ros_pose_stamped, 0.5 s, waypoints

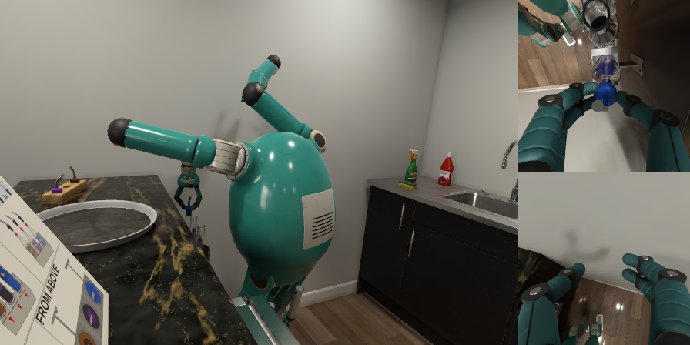R 440 -240 1390, 68 0 -73, -1 -100 -1, 50, tips 0 -34 146, 12 33 147, -12 33 147. L 311 185 937, 0 -4 -100, 48 88 -3, 22, tips 0 24 144, 12 -15 146, -12 -15 146. Base. Camera -767 849 1373, 70 -68 -22, -69 -72 5
right_pose: {position: {x: 0.4405, y: -0.2396, z: 1.3895}, orientation: {x: -0.931, y: 0.008, z: -0.365, w: 0.001}}
right_gripper: {position: 0.0501}
right_thumb: {thumb_x: 0.0000, thumb_y: -0.0341, thumb_z: 0.1457}
right_index: {index_x: 0.0115, index_y: 0.0331, index_z: 0.1468}
right_middle: {middle_x: -0.0115, middle_y: 0.0331, middle_z: 0.1468}
left_pose: {position: {x: 0.3113, y: 0.1853, z: 0.9367}, orientation: {x: 0.249, y: 0.968, z: -0.019, w: 0.006}}
left_gripper: {position: 0.0217}
left_thumb: {thumb_x: 0.0000, thumb_y: 0.0237, thumb_z: 0.1442}
left_index: {index_x: 0.0115, index_y: -0.0147, index_z: 0.1461}
left_middle: {middle_x: -0.0115, middle_y: -0.0154, middle_z: 0.1465}
base: {forward: 0.0000, left: 0.0000, turn_left: 0.000}

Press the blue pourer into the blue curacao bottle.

right_pose: {position: {x: 0.4396, y: -0.2397, z: 1.3903}, orientation: {x: -0.931, y: 0.008, z: -0.365, w: 0.001}}
right_gripper: {position: 0.0507}
right_thumb: {thumb_x: 0.0000, thumb_y: -0.0344, thumb_z: 0.1460}
right_index: {index_x: 0.0115, index_y: 0.0335, index_z: 0.1469}
right_middle: {middle_x: -0.0115, middle_y: 0.0335, middle_z: 0.1469}
left_pose: {position: {x: 0.3113, y: 0.1853, z: 0.9437}, orientation: {x: 0.249, y: 0.968, z: -0.020, w: 0.007}}
left_gripper: {position: 0.0067}
left_thumb: {thumb_x: 0.0000, thumb_y: -0.0081, thumb_z: 0.1292}
left_index: {index_x: 0.0115, index_y: 0.0112, index_z: 0.1338}
left_middle: {middle_x: -0.0115, middle_y: 0.0128, middle_z: 0.1324}
base: {forward: -0.0001, left: -0.0001, turn_left: 0.000}
